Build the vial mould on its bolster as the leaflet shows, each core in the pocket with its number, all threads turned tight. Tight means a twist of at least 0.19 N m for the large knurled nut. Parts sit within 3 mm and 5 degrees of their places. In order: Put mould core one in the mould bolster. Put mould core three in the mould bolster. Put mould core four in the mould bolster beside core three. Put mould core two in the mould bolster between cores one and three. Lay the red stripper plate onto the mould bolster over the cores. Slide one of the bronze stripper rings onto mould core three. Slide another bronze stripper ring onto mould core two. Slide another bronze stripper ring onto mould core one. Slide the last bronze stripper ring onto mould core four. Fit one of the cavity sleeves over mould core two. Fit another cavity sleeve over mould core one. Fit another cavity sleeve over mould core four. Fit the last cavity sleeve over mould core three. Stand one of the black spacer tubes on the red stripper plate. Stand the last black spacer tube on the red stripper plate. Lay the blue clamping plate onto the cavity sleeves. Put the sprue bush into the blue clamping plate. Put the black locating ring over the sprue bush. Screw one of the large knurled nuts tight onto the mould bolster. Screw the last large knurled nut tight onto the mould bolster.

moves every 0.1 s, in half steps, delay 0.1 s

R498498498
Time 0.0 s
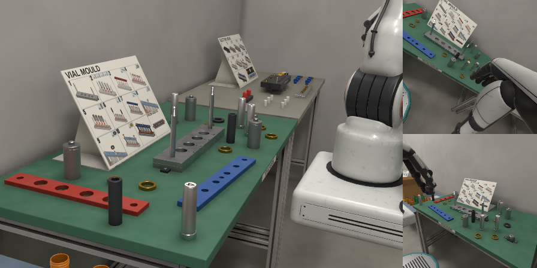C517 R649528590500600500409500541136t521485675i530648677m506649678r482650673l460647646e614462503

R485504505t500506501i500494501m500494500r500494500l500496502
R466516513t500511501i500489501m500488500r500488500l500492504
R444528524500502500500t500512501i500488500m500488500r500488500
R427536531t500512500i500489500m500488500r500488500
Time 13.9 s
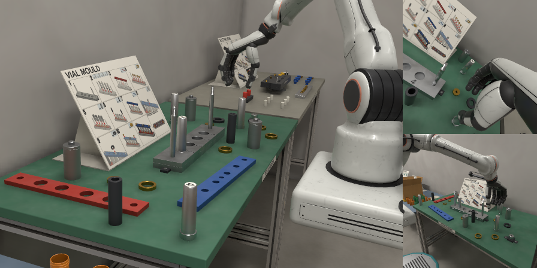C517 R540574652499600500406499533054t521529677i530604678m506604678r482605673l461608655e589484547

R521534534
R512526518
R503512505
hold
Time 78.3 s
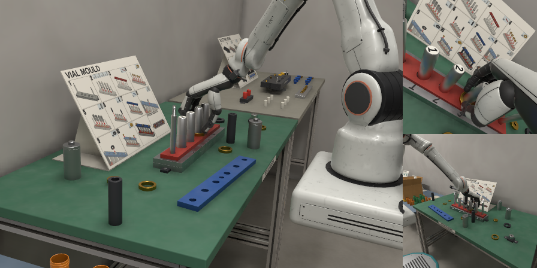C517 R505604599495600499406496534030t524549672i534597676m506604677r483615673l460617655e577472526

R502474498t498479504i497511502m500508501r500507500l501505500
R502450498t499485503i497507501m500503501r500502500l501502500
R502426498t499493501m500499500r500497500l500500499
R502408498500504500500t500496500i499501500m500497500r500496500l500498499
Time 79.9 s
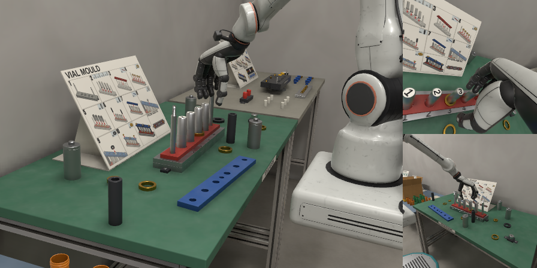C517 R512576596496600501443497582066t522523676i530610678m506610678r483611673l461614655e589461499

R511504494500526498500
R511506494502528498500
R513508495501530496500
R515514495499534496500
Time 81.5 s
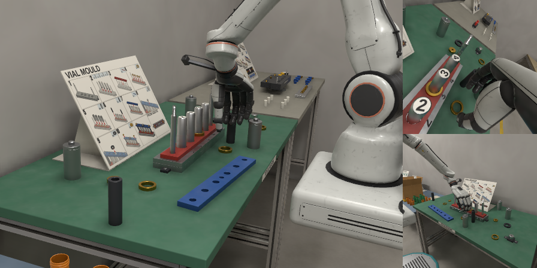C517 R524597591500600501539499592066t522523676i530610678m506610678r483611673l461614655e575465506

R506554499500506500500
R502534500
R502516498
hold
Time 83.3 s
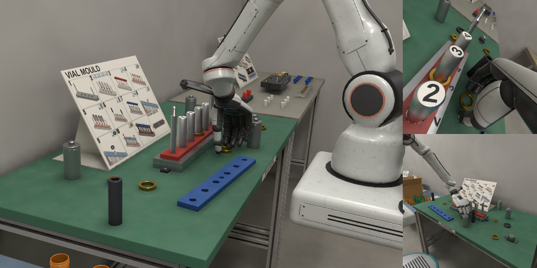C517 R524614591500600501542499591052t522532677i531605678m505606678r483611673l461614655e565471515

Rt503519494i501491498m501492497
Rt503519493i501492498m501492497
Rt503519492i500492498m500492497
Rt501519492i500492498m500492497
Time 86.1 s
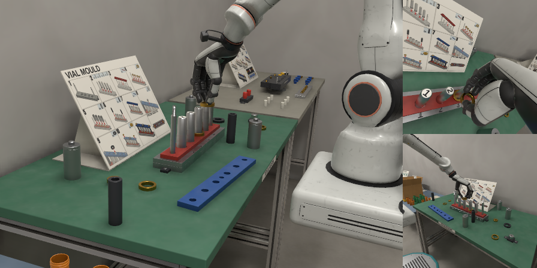C517 R509576585500600501448499585023t523553671i534593676m506601676r483611673l461614655e591460494

R485494495498468500500
R484496493498470502500
R484498493498470502500
R482500491498468502500
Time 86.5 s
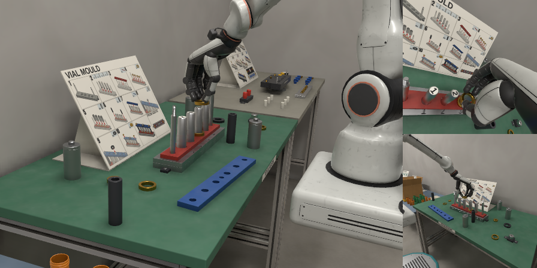C517 R505575584501600501429500570023t523553671i534593676m506601676r483611673l461614655e590460495

R482500491498466502500
R482502491498466502500
R482506491498468502500
R484512493498474502500
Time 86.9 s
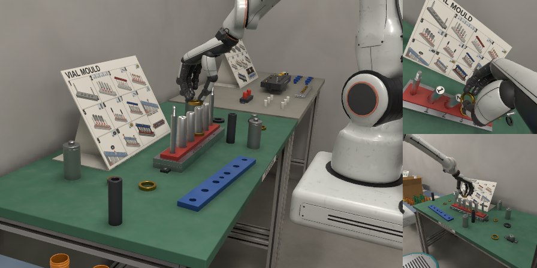C517 R501575583500600502413500550023t523553671i534593676m506601676r483611673l461614655e588461499

R491514494498482500500
R495514495498488500500
R497506496
hold
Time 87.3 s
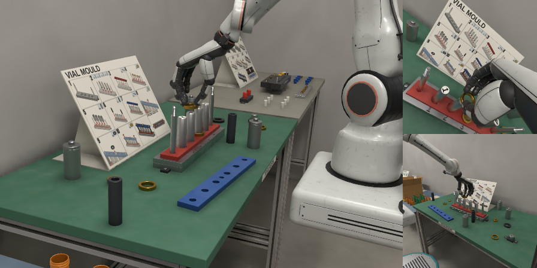C517 R498578582500600501406500535023t523553671i534593676m506601676r483611673l461614655e585462503

hold
hold
R503506495502500508500
R507516493504500511500
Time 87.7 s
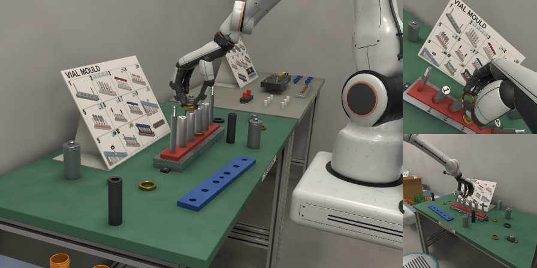C517 R498578581500600501406500535023t523553671i534593676m506601676r483611673l461614655e585462503

R507528495504500507500
R504538497501500504500
R502546500
R500548500
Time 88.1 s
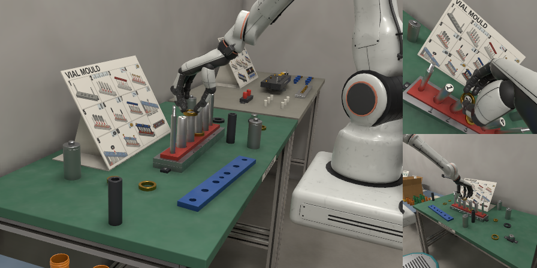C517 R499584581494600503407494535023t523553671i534593676m506601676r483611673l461614655e585462504

R502548498
R502548498
R500548500
R500546500
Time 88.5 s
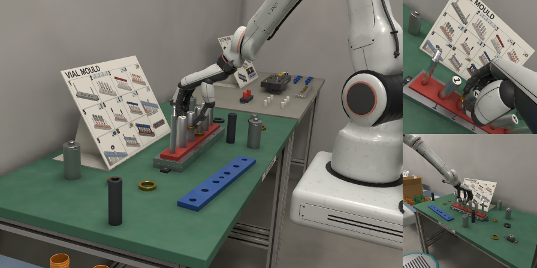C517 R498595581494600503407494535023t523553671i534593676m506601676r483611673l461614655e581465510

R500536500
R502526500
R502512500
R500502500
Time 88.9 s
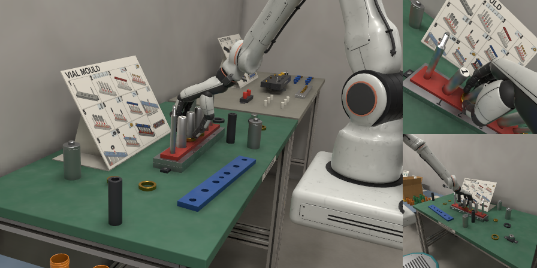C517 R499604581494600503407494535023t523553671i534593676m506601676r483611673l461614655e577467515

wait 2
Rt501508497i499497499m500495498
Rt500501500i500501500m500499500
Rt500499500m500501500r500501500l500501500
Rt500498500i500502500m500502500r500502500l500502500
Rt500497500i500503500m500503500r500503500l500503500
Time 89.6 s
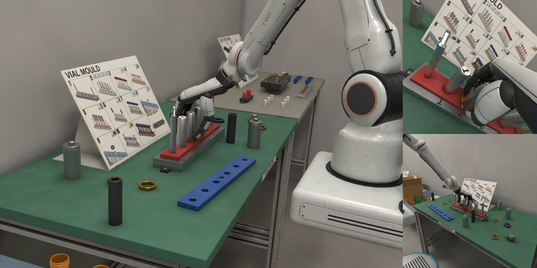C517 R498604581494600503407493535024t523552672i534594676m506602676r483611673l461614655e577467515

Rt500497500i501503500m500504500r500504500l500503500
Rt499483503i499510501m500509501r500508500l500507500
R502494498t499478504i497512502m500509501r500507500l500507500
R499476496t499480504i496510502m500505501r500503500l500503500
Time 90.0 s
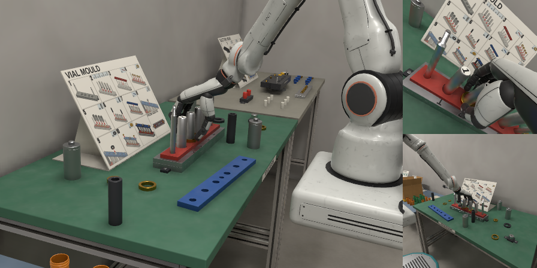C517 R498604581494600503407493535045t523540674i534602677m506610677r483619673l461622655e577467515

R494454491t499489502m500500501r500499500l500498500
R484434481500502500500t499494501m500498500r500497500l500496500
R474418471500506498500i499501500m500498500r500496500l500496500
R468412464500506498500r500495500l500496500
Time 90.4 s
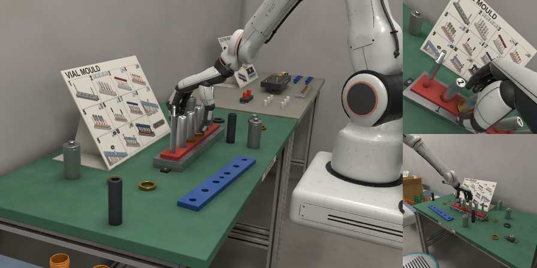C517 R496593578494600503407493536065t521524677i531609678m506611678r483618673l461620655e580464509

R463412458500506498500r500495500l500496500
R462420455500508498500r500496500l500496500
R461426449498508498500r500497500
R459432439498508498500
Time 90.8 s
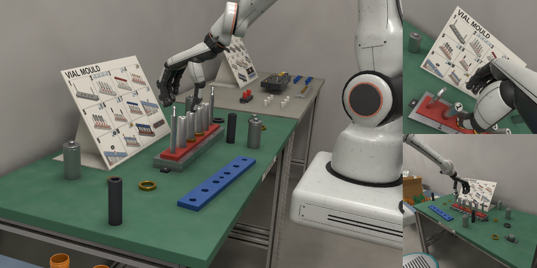C517 R488575569495600503409494542065t521523677i530610678m506610678r483612673l461614655e587461497

R460440435498510498500
R464470432498510498500
R467504429498510498500
R472534430498510498500
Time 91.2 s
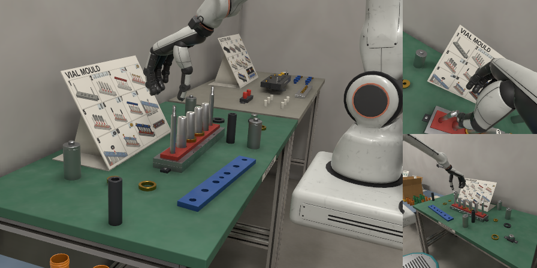C517 R479566554497600503413496548066t521523677i530610678m506610678r483611673l461614655e591459490

R476548433500508500500
R481556436500508500500
R486558440498508500500
R488558441498508500500
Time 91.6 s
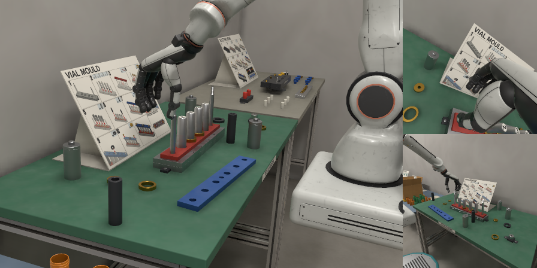C517 R474576540498600503416497554066t521523677i530610678m506610678r483611673l461614655e588460490

R490556441498508500500
R494558438498508500500
R496558438498508500500
R501564433498508498500
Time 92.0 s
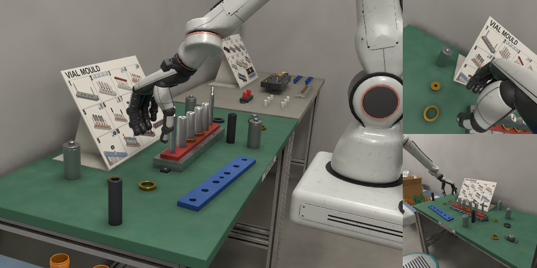C517 R472589527499600502419498559066t521523677i530610678m506610678r483611673l461614655e582461490

R501564434498508500500
R503560444498508500500
R504552460
R502538477498502500500
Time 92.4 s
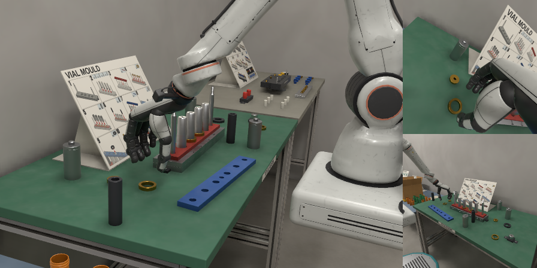C517 R472603513499600501423499564066t521523677i530610678m506610678r483611673l461614655e572463488

R502526487498502500500
R503512495
hold
hold
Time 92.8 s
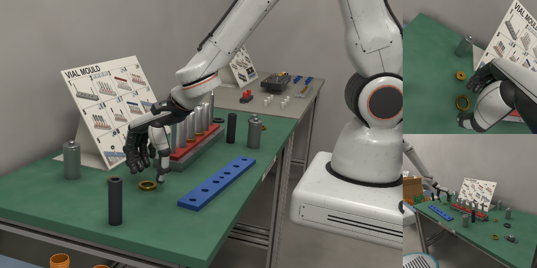C517 R472608511499600501424499565066t521523677i530610678m506610678r483611673l461614655e567465488

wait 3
R500498502
hold
R502498502
hold
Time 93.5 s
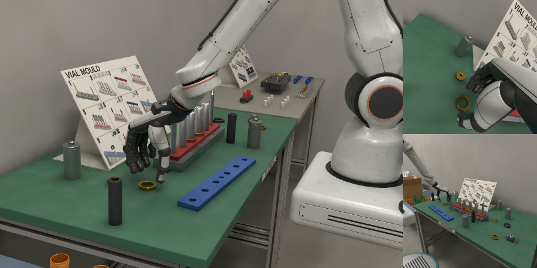C517 R472608511499600500424499565066t521523677i530610678m506610678r483611673l461614655e567465488

hold
R502514502
R502530502
R502532500
R500522500
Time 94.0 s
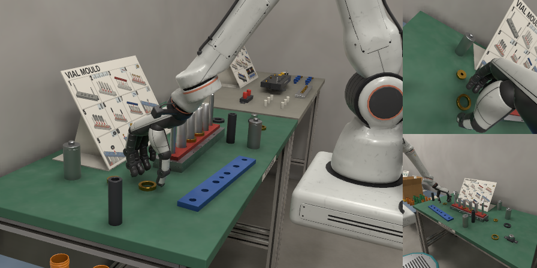C517 R472611511500600500424499565066t521523677i530610678m506610678r483611673l461614655e564466488

R502510500
hold
hold
hold
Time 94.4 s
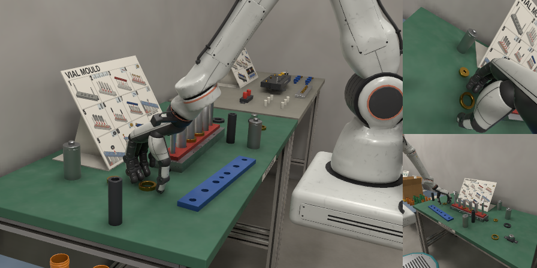C517 R472615511499600500424499565066t521523677i530610678m506610678r483611673l461614655e562467488

Rt501509500i500494500m500495501
Rt500509501i502496501m498496501
Rt501516499i502491499m499492498
Rt502520496i502491499m501492498
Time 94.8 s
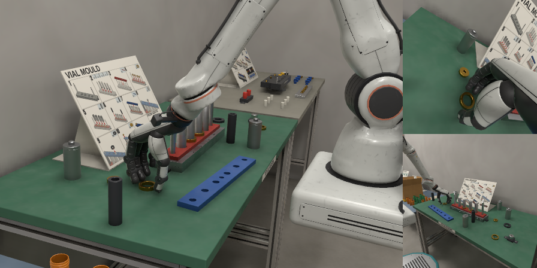C517 R472615511499600500424499565053t522532677i531605679m505606678r483611673l461614655e562467488

Rt503520495i502491498m502492497
Rt503519494i501491498m501492497
Rt503519493i501491498m501492497
Rt502519492i501492498
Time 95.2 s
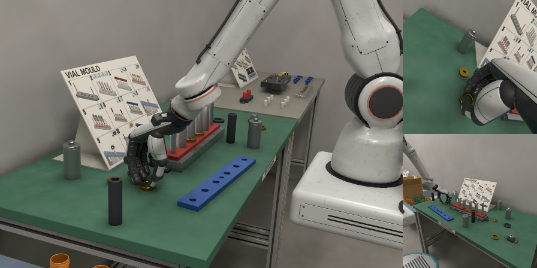C517 R472614511499600500424499565025t524550673i533594676m506599676r483611673l461614655e562467488

Rt501518492i500492497
Ri499492498m500491497
Rt501517493
hold
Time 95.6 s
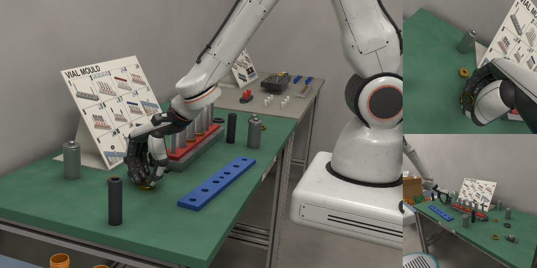C517 R472614511499600501424499565023t524552672i535592676m506600676r483611673l461614655e562467488

R502498502
R503480505500498500500
R504456511
R509432525500494500500
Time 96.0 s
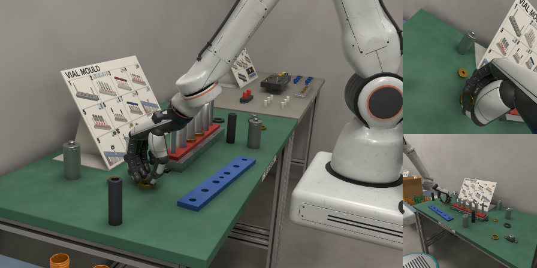C517 R472611512499600501423499564023t524552672i535592676m506600676r483611673l461614655e563466488

R516420538500490500500
R517422542500488500500
R516430538500490500500
R513436536500490500500
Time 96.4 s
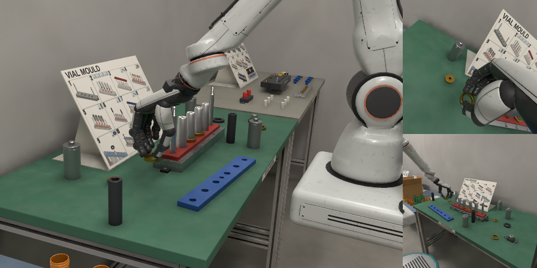C517 R475596519499600501419499558023t523552672i535592676m506600676r483611673l461614655e578462489

R513438536500490498500
R513440536500490498500
R513442536500490498500
R516440538500490500500
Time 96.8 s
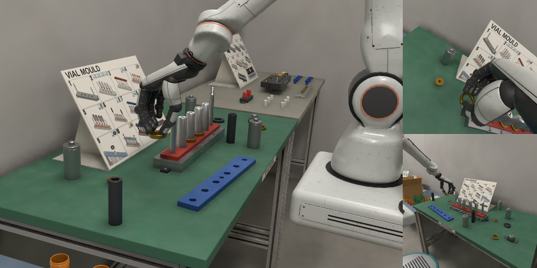C517 R478582527499600500415499552023t523552672i535592676m506600676r483611673l461614655e589460488

R516442540500490500500
R517442542500490500500
R520446547500488498500
R521448553500484498500
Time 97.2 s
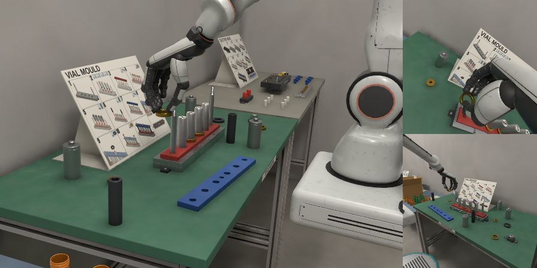C517 R481570536499600500411499546023t523552672i535592676m506600676r483611673l461614655e596459486

R522456559500482500500
R526474568502482500500
R529494572502482500500
R530512578500480500500
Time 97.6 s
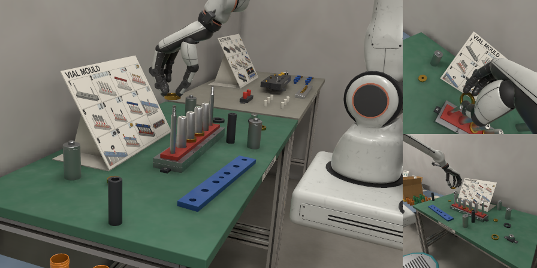C517 R486563549499600500406499533023t523552672i535592676m506600676r483611673l461614655e597459486

R533528583500478498500
R529546572502480498500
R520560547502488500500
R510556518502494500500
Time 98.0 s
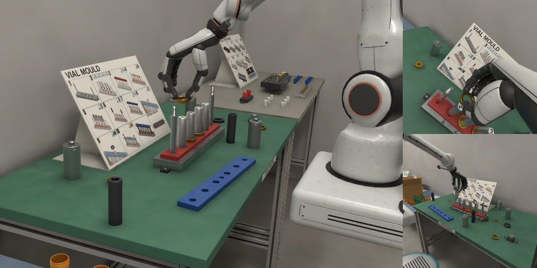C517 R492570565500600500402500519023t523552672i535592676m506600676r483611673l461614655e590460495

R505542505502498500500
R502524500
hold
hold
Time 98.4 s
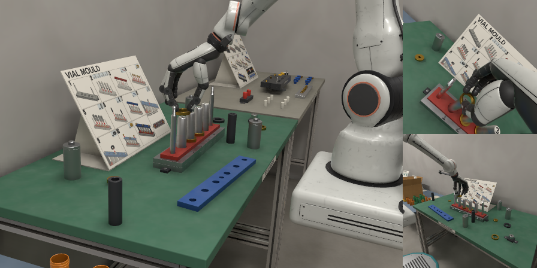C517 R493578567500600500402500517023t523552672i535592676m506600676r483611673l461614655e586461500

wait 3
R502498498
hold
R500498498
hold
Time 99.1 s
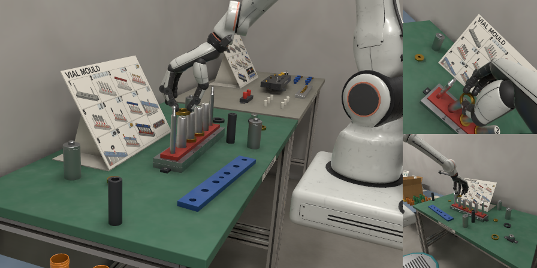C517 R493578567500600501402500518023t523552672i535592676m506600676r483611673l461614655e586461500

hold
R504506497497500505500
R504514499494500509500
R504528501
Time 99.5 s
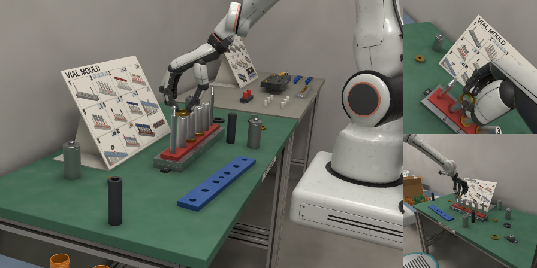C517 R493579566497600499402498517023t523552672i535592676m506600676r483611673l461614655e586461500

R502536502
R502544498
R502548498
R502550500
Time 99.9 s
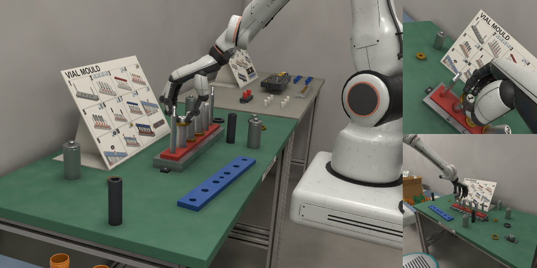C517 R493588566496600498402496518023t523552672i535592676m506600676r483611673l461614655e583463504

R502548500
R500546500
R500546500
R500538500
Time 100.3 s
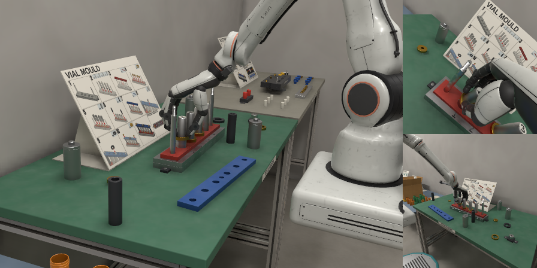C517 R493599567496600498402496518023t524552672i535592676m506600676r483611673l461614655e578465510

R502526500
R502514500
hold
hold
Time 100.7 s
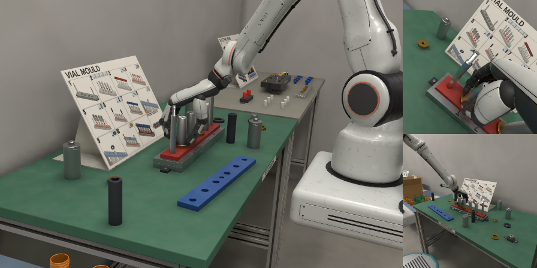C517 R493604567496600498402496518023t524551672i535591676m506600676r483611673l461614655e575467513

Rt501513495i499495499m500493498
R500500498t500504498i500498499m500498499
Rt500499500i500501500m500501500r500501500l500501500
Rt500499500i500502500m500502500r500502500l500502500
Rt500498500i500503500m500503500r500503500l500503500
Rt500497500i500503500m500503500r500503500l500503500
R502498500t500490502i500507501m500506501r500505500l500505500
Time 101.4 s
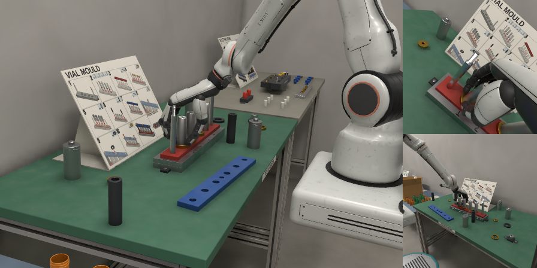C517 R493604567496600498402496518026t523550672i535593676m506602676r483613673l461616655e575467513

R502494500t499476504i498513502m500511502r500509500l501506501
R502472500t498479504i496512502r500506500l501503500
R502448500t498486502i496508501m500504501r500501500l500501500
R502420500i497504500m500499500r500497500l499499499
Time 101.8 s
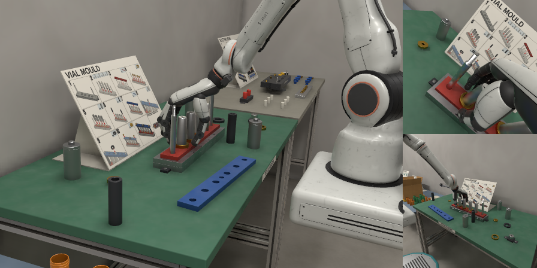C517 R493602567496600498402496518059t522529676i533606678m506612678r483621673l462622656e576466512

R507402503t500498500m500497500r500496500l499498500
R529404514t500499500r500496500l500497500
R555422530t500499500r500496500l500496500
R578450545500498498500r500496500l500496500
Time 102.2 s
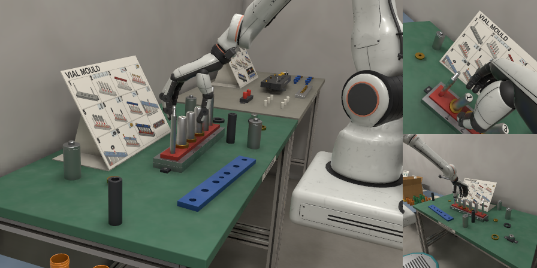C517 R495583568495600499402495518065t522524676i530610678m506610678r483617673l461620655e585462502

R591478555t500499500r500496500l500496500
R594498563498498498500r500496500l500497500
R593510567500496498500
R590516572
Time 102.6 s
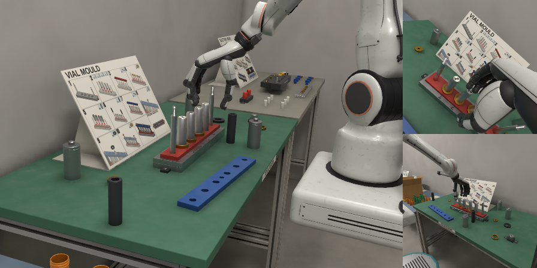C517 R513576579495600499401495516066t521523677i530610678m506610678r483612673l461615655e591461501

R586516572499498496500
R581516578
R577516580501498496500
R575516587501498496500
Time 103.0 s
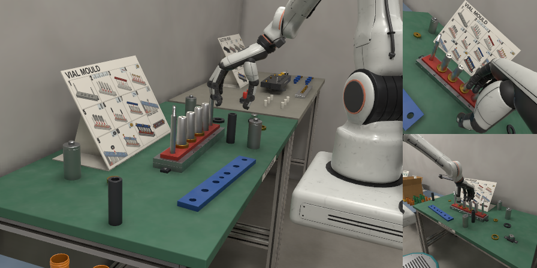C517 R531579595495600499401496514066t521523677i530610678m506610678r483611673l461614655e592463511

R571516588501498496500
R563520589
R557524591502498498500
R553534591
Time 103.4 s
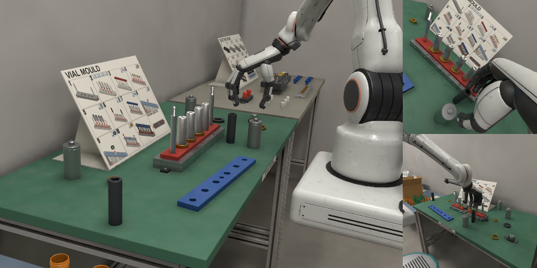C517 R547583614497600499401497513066t521523677i530610678m506610678r483611673l461614655e594470527

R548542588504498497500
R542544589504498497500
R539544592
R533544593504498499500
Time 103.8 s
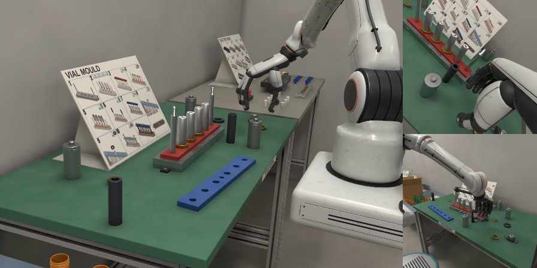C517 R558592634498600499401499511066t521523677i530610678m506610678r483611673l461614655e596482545

R529544592
R524544581
R517542564504500497500
R509536543
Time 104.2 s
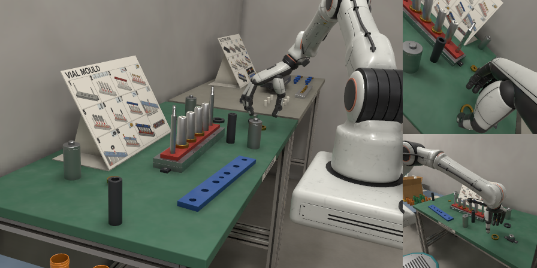C517 R564602654499600499400499509066t521523677i530610678m506610678r483611673l461614655e599501561

R505528525
R502514510504500501500
hold
hold
